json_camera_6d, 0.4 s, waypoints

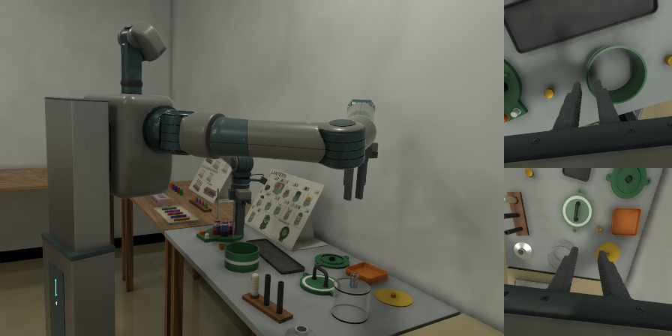R 315 85 1237, -4 99 16, 87 -4 49, 37. L -49 235 1492, -5 99 16, 29 17 -94, 24. Base. Camera 1348, 4 -99 -16
{"right": {"position": [0.315, 0.085, 1.237], "rotation": [-0.494, -0.165, 0.854, 0.868, -0.043, 0.494], "gripper": 0.037}, "left": {"position": [-0.049, 0.235, 1.492], "rotation": [0.957, -0.001, 0.289, 0.285, 0.169, -0.943], "gripper": 0.024}, "base": [0.000, 0.000, 0.000]}

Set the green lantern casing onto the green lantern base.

{"right": {"position": [0.315, 0.085, 1.237], "rotation": [-0.494, -0.164, 0.854, 0.868, -0.043, 0.494], "gripper": 0.037}, "left": {"position": [-0.054, 0.282, 1.500], "rotation": [0.957, -0.001, 0.289, 0.285, 0.169, -0.943], "gripper": 0.024}, "base": [0.000, 0.000, 0.000]}
